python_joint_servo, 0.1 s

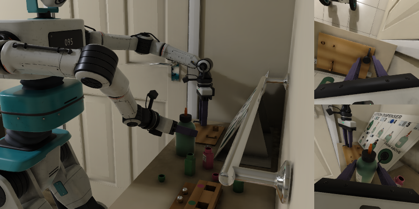R joints 89 4 -129 97 -15 -38 -58, 501 171 93, 55 72 -42, 79 -61 0, 73. L joints 82 54 -101 61 -85 73 -156, 530 467 30, 0 0 -100, -29 96 0, 44. Torso joints 334. Base. Camera 674 -901 503, -25 93 -28, 97 25 -1
right.servo_j([1.556, 0.074, -2.253, 1.691, -0.259, -0.671, -1.020])
right.gripper.move(0.073)
left.servo_j([1.437, 0.947, -1.770, 1.071, -1.488, 1.267, -2.727])
left.gripper.move(0.044)
torso.move(0.334)
base.move(0.000, 0.000, 0.000)

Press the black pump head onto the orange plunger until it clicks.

right.servo_j([1.558, 0.072, -2.255, 1.689, -0.254, -0.668, -1.021])
right.gripper.move(0.063)
left.servo_j([1.437, 0.947, -1.769, 1.068, -1.487, 1.268, -2.728])
left.gripper.move(0.004)
